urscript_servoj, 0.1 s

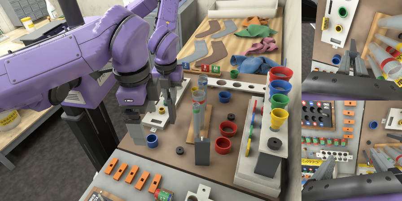R joints 163 63 38 114 -19 -118 71, 412 -315 257, 0 0 -100, -13 99 0, 94. L joints 119 3 73 93 -34 -89 19, 402 -88 139, 0 0 -100, 100 3 0, 15. Torso joints 719. Base. Camera 579 -599 583, -35 70 -63, 93 32 -16
servoj([2.8424, 1.1081, 0.6669, 1.9836, -0.3387, -2.0619, 1.2305]) # right
rq_move(0) # right
servoj([2.0852, 0.0491, 1.2700, 1.6174, -0.5924, -1.5590, 0.3396]) # left
rq_move(214) # left
set_torso([0.719])
set_base([0.000, 0.000, 0.0000])

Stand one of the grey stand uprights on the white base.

servoj([2.8424, 1.1085, 0.6668, 1.9845, -0.3398, -2.0614, 1.2308]) # right
servoj([2.1524, 0.1744, 1.2291, 1.7538, -0.5764, -1.5275, 0.5065]) # left
rq_move(231) # left
set_base([0.000, 0.000, -0.0001])
